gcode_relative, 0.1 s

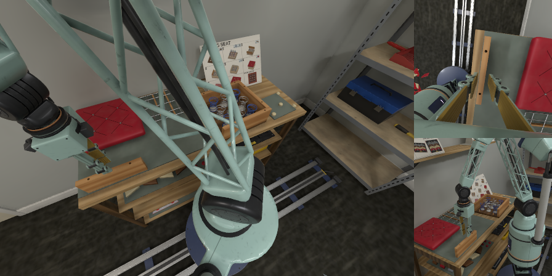R 494 130 147, 0 -3 -100, 84 -54 1, 34. Base. Head -58 54. Camera 19 148 687, 31 -50 -81, -85 -53 0

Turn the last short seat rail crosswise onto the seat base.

G91 G1 X0.1 Y1.3 Z-2.2
